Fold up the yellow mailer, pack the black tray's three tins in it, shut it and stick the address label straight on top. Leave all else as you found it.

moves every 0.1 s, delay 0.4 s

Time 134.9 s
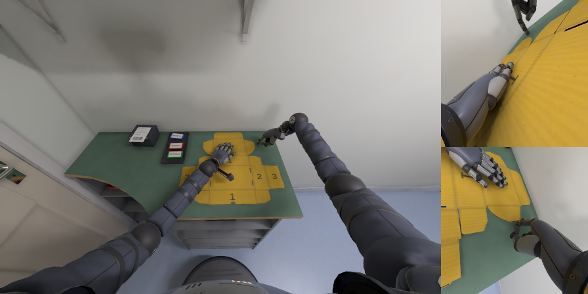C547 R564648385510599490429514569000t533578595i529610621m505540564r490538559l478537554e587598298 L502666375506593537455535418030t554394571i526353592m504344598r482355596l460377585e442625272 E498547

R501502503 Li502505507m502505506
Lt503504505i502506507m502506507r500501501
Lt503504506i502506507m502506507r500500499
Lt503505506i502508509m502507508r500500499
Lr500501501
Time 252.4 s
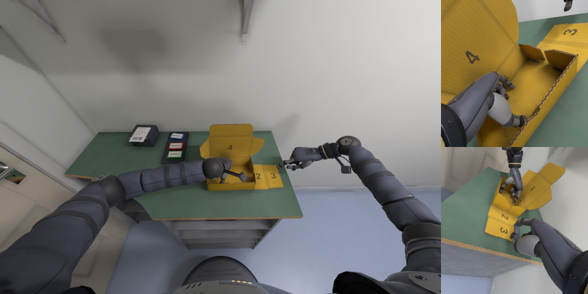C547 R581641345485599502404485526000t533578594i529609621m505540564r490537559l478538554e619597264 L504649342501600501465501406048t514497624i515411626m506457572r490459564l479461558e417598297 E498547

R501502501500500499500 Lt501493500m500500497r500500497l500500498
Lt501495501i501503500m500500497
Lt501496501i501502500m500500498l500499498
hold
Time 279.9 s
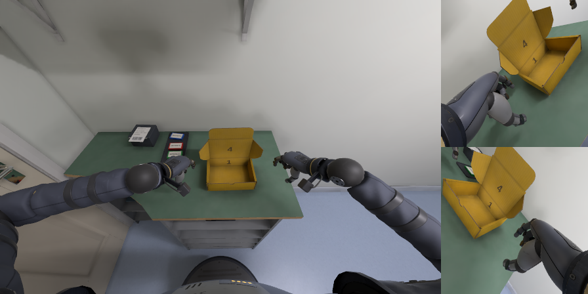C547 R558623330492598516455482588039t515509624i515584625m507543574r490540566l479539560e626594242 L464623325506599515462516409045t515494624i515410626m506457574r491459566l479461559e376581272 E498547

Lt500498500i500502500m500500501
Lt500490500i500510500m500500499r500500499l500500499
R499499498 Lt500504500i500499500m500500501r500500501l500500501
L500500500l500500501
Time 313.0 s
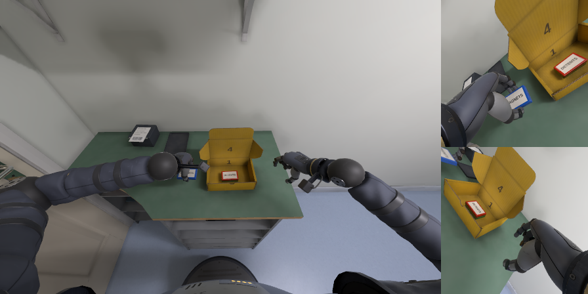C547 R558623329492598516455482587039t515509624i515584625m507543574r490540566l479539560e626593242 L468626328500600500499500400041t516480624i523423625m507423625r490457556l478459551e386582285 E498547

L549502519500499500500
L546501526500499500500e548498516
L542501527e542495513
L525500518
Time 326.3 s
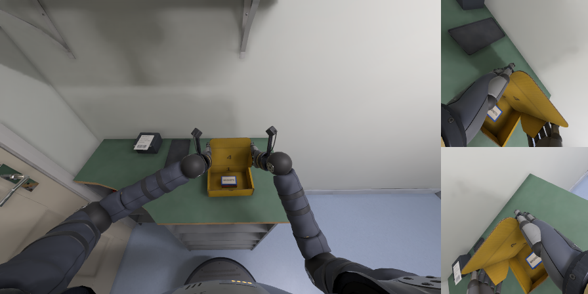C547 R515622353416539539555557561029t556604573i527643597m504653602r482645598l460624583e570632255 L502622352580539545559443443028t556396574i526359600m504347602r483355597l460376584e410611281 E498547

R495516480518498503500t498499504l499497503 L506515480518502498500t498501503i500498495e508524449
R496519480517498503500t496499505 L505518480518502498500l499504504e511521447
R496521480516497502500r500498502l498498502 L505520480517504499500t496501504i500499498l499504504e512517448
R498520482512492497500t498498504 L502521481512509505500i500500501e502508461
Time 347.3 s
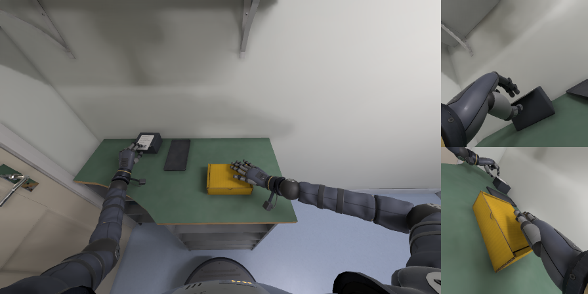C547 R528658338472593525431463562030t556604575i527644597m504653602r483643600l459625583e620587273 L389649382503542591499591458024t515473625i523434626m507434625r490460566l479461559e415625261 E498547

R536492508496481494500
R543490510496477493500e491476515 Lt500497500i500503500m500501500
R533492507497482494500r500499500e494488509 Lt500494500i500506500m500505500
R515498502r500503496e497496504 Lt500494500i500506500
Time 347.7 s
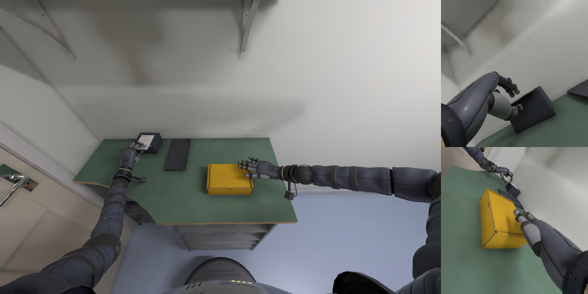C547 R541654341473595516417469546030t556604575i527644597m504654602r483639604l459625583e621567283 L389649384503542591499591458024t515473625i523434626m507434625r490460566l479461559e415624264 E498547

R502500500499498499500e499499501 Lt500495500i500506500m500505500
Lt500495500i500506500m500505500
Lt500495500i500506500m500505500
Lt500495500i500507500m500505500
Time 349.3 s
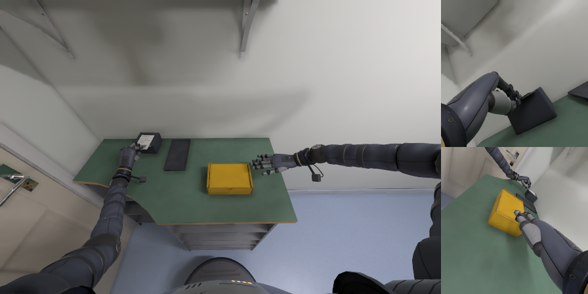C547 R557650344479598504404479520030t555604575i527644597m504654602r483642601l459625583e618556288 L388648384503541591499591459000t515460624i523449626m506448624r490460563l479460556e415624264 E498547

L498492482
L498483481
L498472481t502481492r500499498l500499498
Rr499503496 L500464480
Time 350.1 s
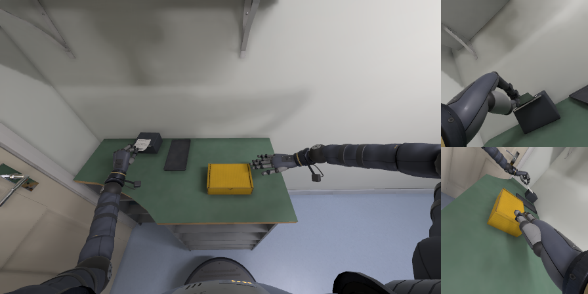C547 R557651344479598504404479520030t555604575i527644597m504654602r483642601l459625583e618556288 L388641374503542590499591458000t515458623i521449626m507447624r490459557l478459552e413628249 E498547

hold
hold
hold
hold
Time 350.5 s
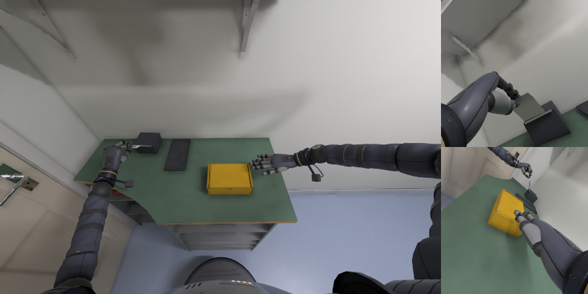C547 R557650344479598504404479520030t555604575i527644597m504654602r483642601l459625583e618556289 L388630368503542591499591458000t515458624i521449626m507448624r490458556l478458551e407628239 E498547

hold
hold
Le495497499
Le488494497
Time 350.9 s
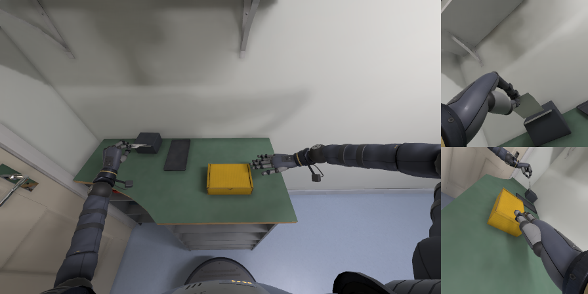C547 R557651344479598504404479520030t555604575i527644597m504654602r482642601l459625583e618556288 L388630368503542591499591458000t515458624i521449626m507448624r490458556l478458551e407628239 E498547

Le485493496
Le486493497
Le487493497
Lt502481492i499512495m498509496r499499500e487492498
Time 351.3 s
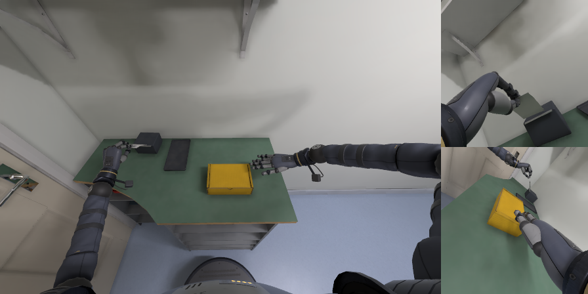C547 R557651344479598504404479520030t555604575i527644597m504654602r482642601l459625583e618556288 L388630368503542591499591458000t515458624i521449626m507448624r490458556l478458551e406627239 E498547

Le487492498
Le487492499
Le487492499
Le488492499
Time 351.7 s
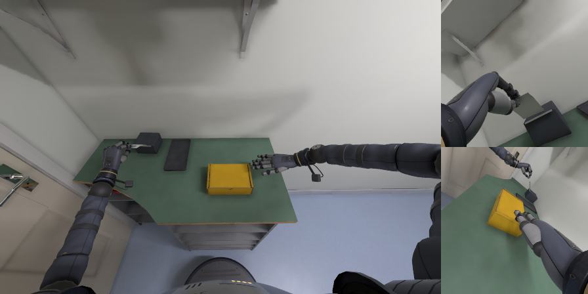C547 R557651344479598504404479520030t555604575i527644597m504654602r482642601l459625583e618556288 L388630368503542591499591458000t515458624i521449626m507448624r490458556l478458551e400624238 E498547

Lt501481492i498511496e488491500
Le487490500
Le487490501
Le487489501
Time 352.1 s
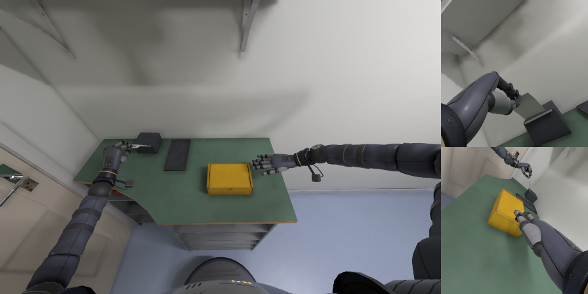C547 R557651344479598504404479520030t555604575i527644597m504654602r482642601l459625583e618556288 L388630368503542591499591458000t515458624i523449626m506448624r490457556l478458551e395621237 E498547

L500499500e487488502
Le486487503
Le486486503
Le486485504
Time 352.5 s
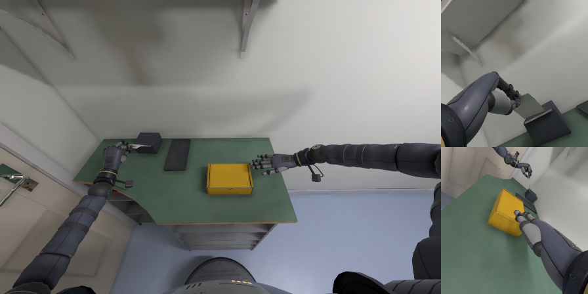C547 R557651344479598504404479520030t555604575i527644597m504654602r482642601l459625583e618556288 L388630368503542591499591458000t514459624i523450626m506448624r490457556l478458551e389617237 E498547

Le486483506
Le485482507
Le486482508
Le487482508
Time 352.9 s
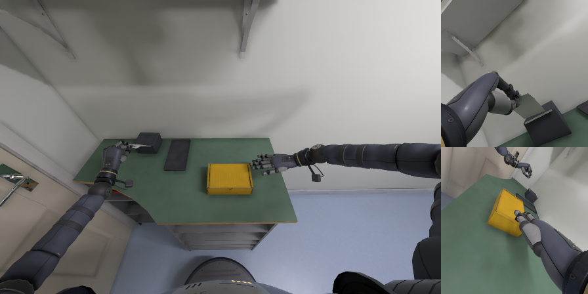C547 R557651344479598504404479520030t555604575i527644597m504654602r482642601l459625583e618556288 L388630368503542591499591458000t514459624i523450626m506448624r490457556l478458551e383611238 E498547

Le488481510
Li498509496e488480511
L501500500e490481511
L515499494e494490503
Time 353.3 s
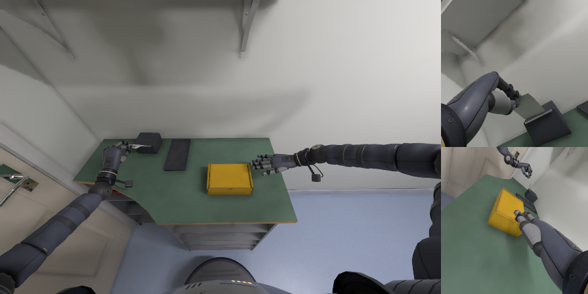C547 R557651344479598504404479520030t555604575i527644597m504654602r482642601l459625583e618556288 L388630368503542591499591458000t514459624i523450626m506448624r490457556l478458551e377604241 E498547

L535499487i498507497e499501493
L548499482e504509489
L551498481500499500500e507513490
L550498481e508514492
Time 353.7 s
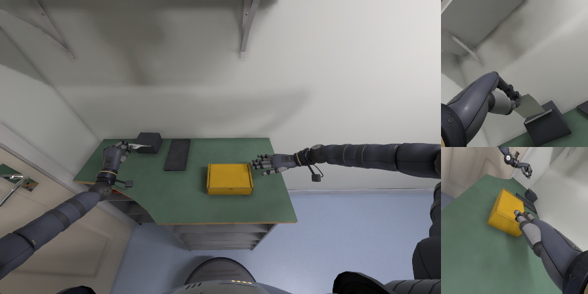C547 R557651344479598504404479520030t555604575i527644597m504654602r482642601l459625583e618556288 L388630368503542591499591458000t514459624i524451625m506448624r490457556l478458551e372596245 E498547

L550499482
L549499482
L549499481500500500500
L549498481500499500500
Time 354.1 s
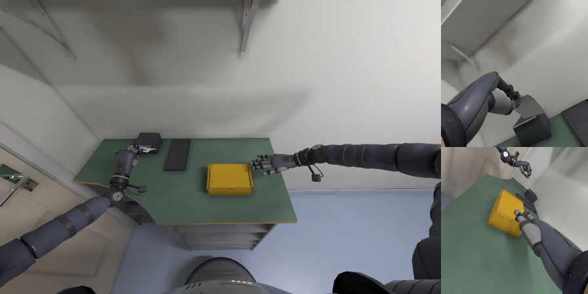C547 R557651344479598504404479520030t555604575i527644597m504654602r482642601l459625583e618557288 L406629361502542591499591458000t514459624i524451625m506448624r490457556l478458551e373598242 E498547

L550498482
L550499482e522522500
Rr500499500 L550499482e524522501
Rr500503496 L549499482500500500500e528523500
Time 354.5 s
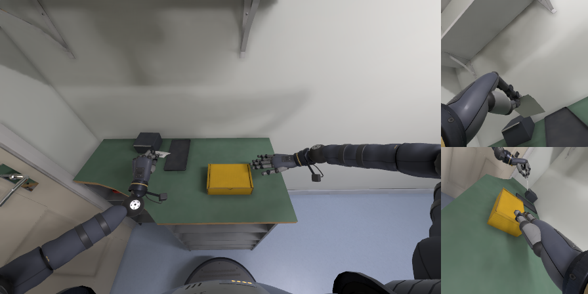C547 R557651344479598504404479520030t555604575i527644597m504654602r482642601l459625583e618556288 L428629353502543590500590457000t514459624i524451625m506448624r490457556l478458551e379606239 E498547

L549499481500499500500e531523499
L549498481
L550499481i498506497m500510494
L550500483
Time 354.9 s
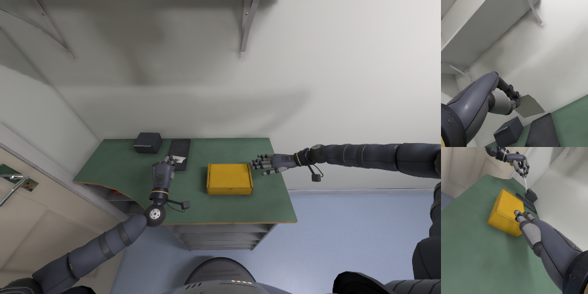C547 R557651344479598504404479520030t555604575i527644597m504654602r483641602l459625583e618556288 L449628345501543590500590457000t514459624i524451625m506448624r490457556l478458551e389616239 E498547

L550500486
L551502492500500500500
L551503497e545513509
R494501501500499500500 L551505500e545509512
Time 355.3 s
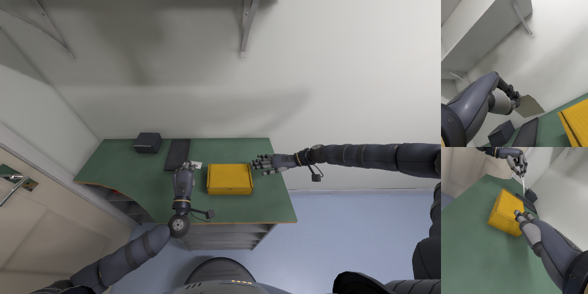C547 R557651344479598504404479520030t555604575i527644597m504654602r483642601l459625583e618556288 L471628337500543590500590457000t514459624i523451625m506448624r490457556l478458551e403626238 E498547

R485503503500498500500e495507506 L550507502500500500500e545506512
R479505505500498500500e493510507 L536514502
R478505505500498500500e490506510 L517523500t502479491m497511494
R484502503 L505527496
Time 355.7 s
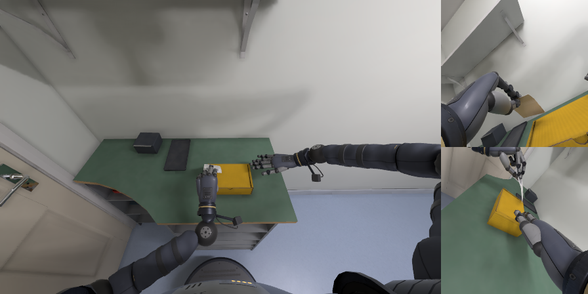C547 R557651344479598504404479520030t555604575i527644597m504654602r483642601l459625583e618556288 L493628333499543590501591457000t514459624i523451625m508448624r490457556l478458551e422633239 E498547

R493500501501499500500 L500524494
L499521493i499506498m501508495
R501500500500500500500 L500516494
L500511496
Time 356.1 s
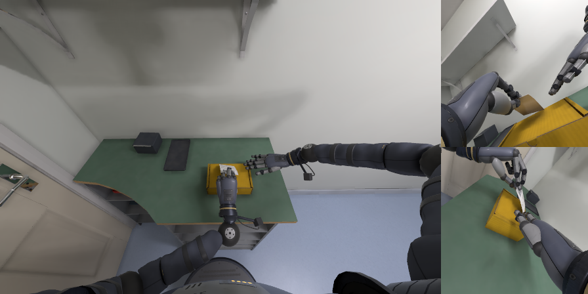C547 R549652345479598503404479517030t555604575i527644597m504654602r483642601l459625583e614559292 L508635333499542591500591458000t514459624i523451625m507448624r490457556l478458551e436635243 E498547

Lm500510494
hold
hold
hold
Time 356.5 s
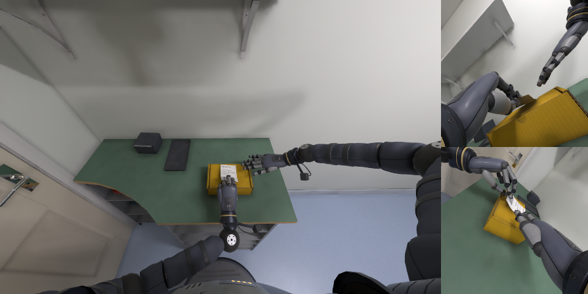C547 R548653346479598504404479516030t555604575i527644597m504654602r483642601l459625583e614560293 L509644331499542591501591458000t514459624i524451625m506448624r490457556l478458551e437635242 E498547

Rr500499500
Rr500503496
Lt502480491m497511493
R500500500
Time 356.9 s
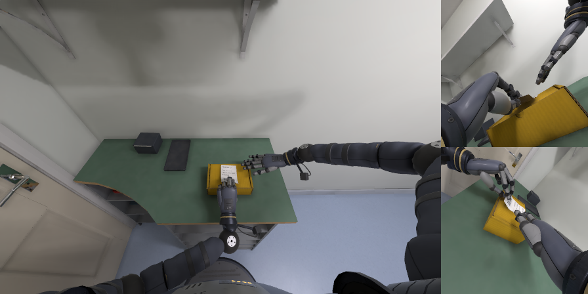C547 R548653346479598503404479516030t555604575i527644597m504654602r483642601l459625583e614560293 L509645331499542591501591458000t515459624i524450626m508448624r490457556l478458551e437635241 E498547

Lm499510494
Lm502508496
hold
hold
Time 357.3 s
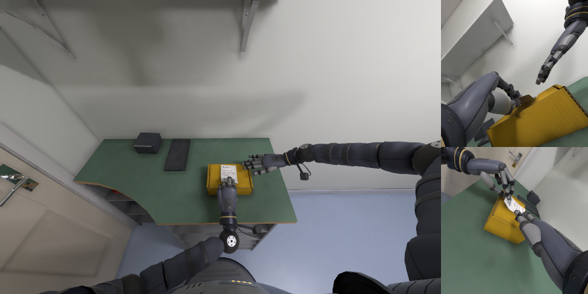C547 R548653346479598503404479516030t555604575i527644597m504654602r483641602l459625583e614560293 L508645331499543590501590457000t515459624i524450626m506448624r490457556l478458551e437635241 E498547

R481503500 Lt503480492m499510495
R462506499
R457509499
R464511499
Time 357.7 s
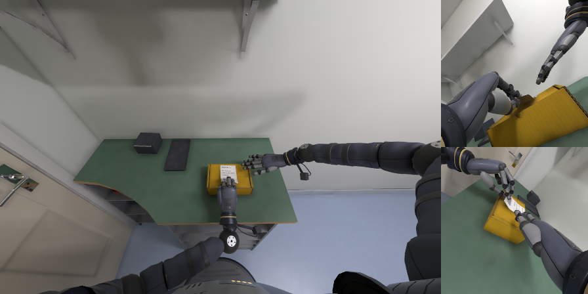C547 R548653346479598503404479516030t555604575i527644597m504654602r483642601l459625583e613560293 L508645331499543590501590457000t514459624i525450626m506448624r490457556l478458551e437635241 E498547

R478513499
R492513500
R499514500
R500514500m500501499 Lt502485494i498506498m499507496
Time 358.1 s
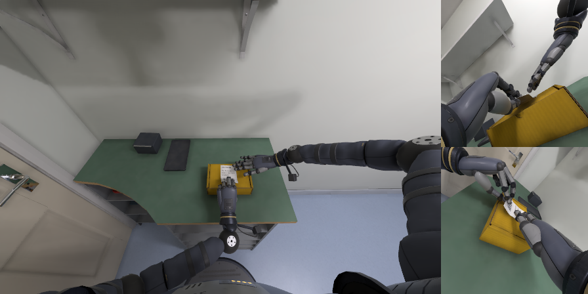C547 R536655346479598503404479516030t555604575i527644597m504654602r483642601l459625583e608562298 L508645331499543590501590457000t515459624i525450626m506448624r490457556l478458551e437635241 E498547

R500512499m499500499r499501498 Lt501495498i499502499m500502499
Rm499499501r499500499 Lt500501500i500499500m500499500
R499507499i500498503m499498502 Lt500502500i500498500m501497500
Ri500497503m499497504r499496503 Lt500502500i501493502m500496500
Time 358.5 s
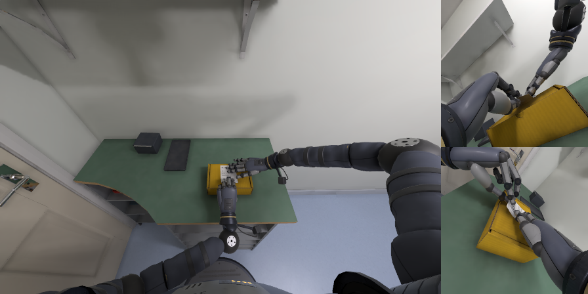C547 R530661346479598504404478516031t555604575i527644596m505655600r483644599l459625583e604567300 L508645331499543591501591457000t515459624i525449626m506448624r490457556l478458551e437635241 E498547

Ri500497504m499496504r498499500 Lt500503500i501491502m500495501
Rm499497503r499496503 Lt500506500i500487500m500494501r500500503l500501504
Rm499497503r498499498 Lt501507500i499492499r500501504l500501503
Rm499496503 Lt501506499r500502507l501502505
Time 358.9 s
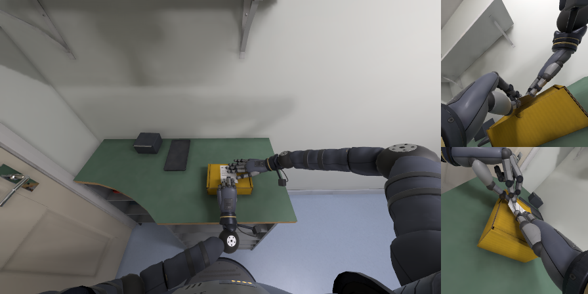C547 R530662346476597505404475516032t555604575i527645595m505656599r483646597l459625583e605569299 L508645331499542591501591458000t514462624i524450626m506447624r490457556l478458551e437635242 E498547

Ri500497503m499497502 Lt501504499i500499499m500498500r500501504l500500503
Rm499496502r500500498 Lr500499503l500500503
Ri500498503m499498500r500502499 Lt501500500m500499501r500500502
Ri500497504m499498500r501500502 Lr500500502l501500502
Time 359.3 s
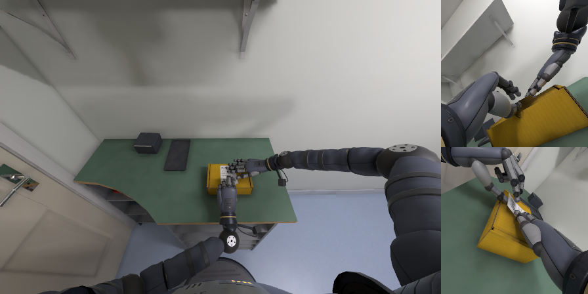C547 R530662346475597505405475516031t555604575i527644596m504655600r482646597l459625583e605570299 L508645331499542591501591458013t514469625i524440626m506441625r490458559l478459553e437635242 E498547

Ri500496504m499494505 Lt500499500
Ri500495505m499495505r502498504 Lt500498500r500501501
Ri500495505m499495506 L500500499r500501501l500501501
L500499494t500498500
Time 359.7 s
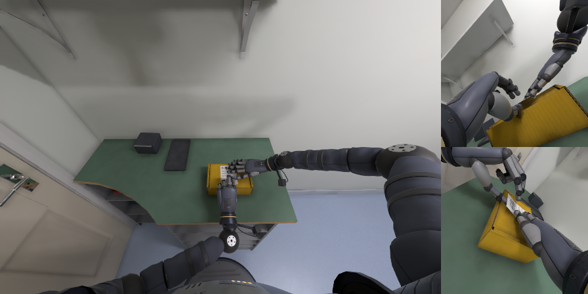C547 R530662346476597504404475516032t555604575i527645595m504656597r481646594l459625583e605570299 L508645331499542591501591458018t515472624i524439625m506439625r490458563l478460557e437635242 E498547

Ri500495505m499495506r501497504 L500498487t500504500i500494500m500494500r500500501
Rm499495507r501497504 L498497478t500514500i500486500m500486500
Ri498495506m497495507 L493496472t501524499i500479500m500479500e486501484
Ri497495506m497494508r498498503 L476494477t500525498i500483500e471499485
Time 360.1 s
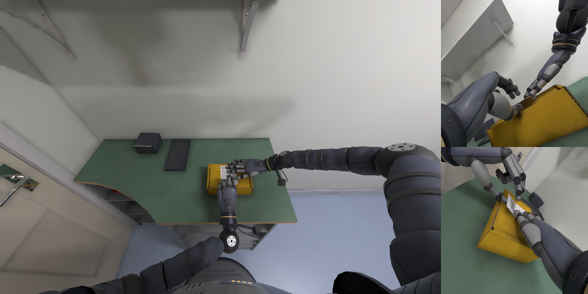C547 R530662346476597504404476516031t555604575i527645595m504655597r482647595l459625583e604569300 L508645331499542591501591458018t515471624i524439625m506438626r490460565l478460559e437635242 E498547

R502504501i497495506m497494508r498498502 L457491490t500513499e458494488
R502497501i497495506m497493508 L448490498t499499500e452490490
R502489498m497495506r499497503 L447489501t499494501e452486492
R502488487i498497503m497495506 L448489500e453483492
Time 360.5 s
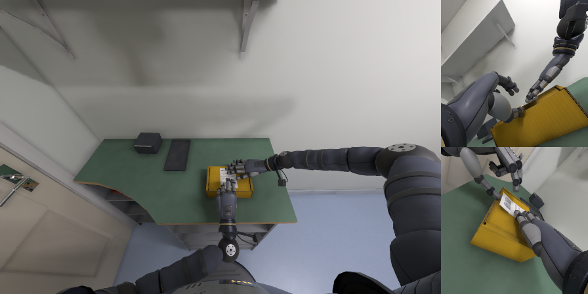C547 R529662346476597504404476515031t555604575i529644596m506656598r484646596l459625583e604569300 L507644323499542591501591458043t516483625i524425626m506425626r490460566l478461559e434635237 E498547

R501489473i500502498r500503496 L449489498e454479493
R500495464i501504496m502502498r500504496 L449489497
R499501465i501504496m502504496 L452489498
R499508477r500503496 L470494500
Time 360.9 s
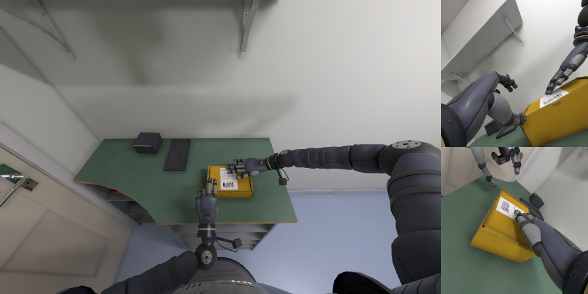C547 R530659345478597504404477516027t555604575i526640601m503652603r482642601l459625583e606566299 L487639319499543590501590457062t515493624i524416625m506416626r490460566l478461559e414631231 E498547

R500512491r500503496 L490498501
R501514498r500501498
R501513500m500500499
R500509499i500501499m500500499
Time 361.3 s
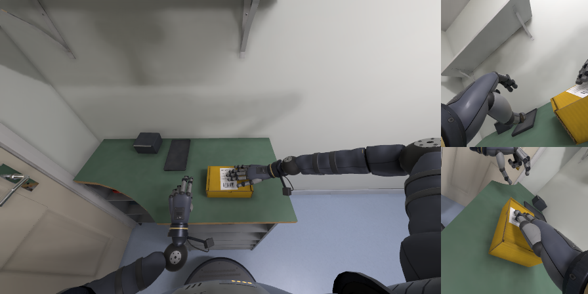C547 R530657333479598504404479516028t555604575i526642598m503651605r482643601l459625583e611562296 L467635319500543590500590457060t515491624i524416625m506416626r490460566l478461559e394621228 E498547

Rm500498502r500498503
Ri501500500m501497504
Rm501495507r501496505
Rm501496505
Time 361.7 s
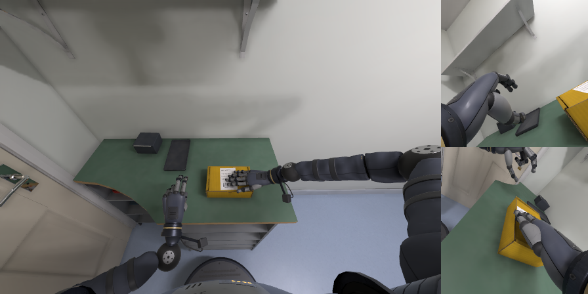C547 R529662329478598504404478516032t555604575i527644596m504657598r482647595l459625583e611566294 L462634319499543590500590457060t515491624i524416625m506416626r490460566l478461559e392619228 E498547

Rm501494507
R500502499i500499501
R499494497499500497500m501493508r501496505
R499487495i500498502r501495505
